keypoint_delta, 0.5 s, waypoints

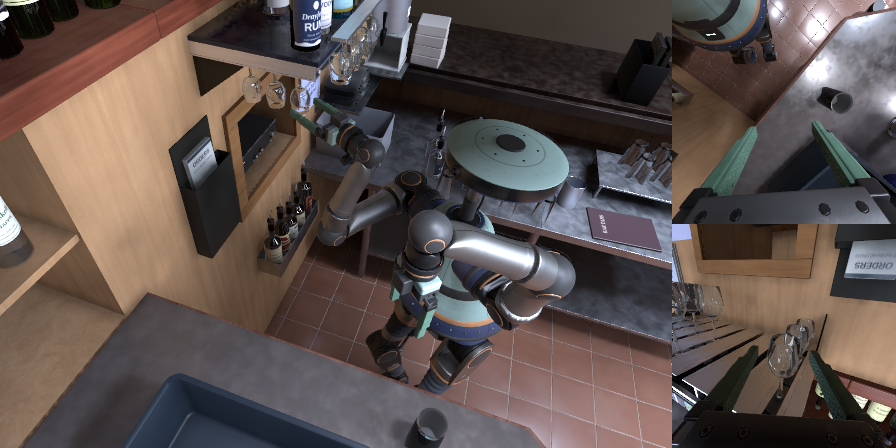R -52 617 1020, -72 -10 68, -69 0 -73, 74. L 167 718 466, 0 100 0, 43 0 -90, 80. Camera 1020, 3 72 70, 100 -4 0

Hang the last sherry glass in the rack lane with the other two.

R531544411500501500500501500 L500500500
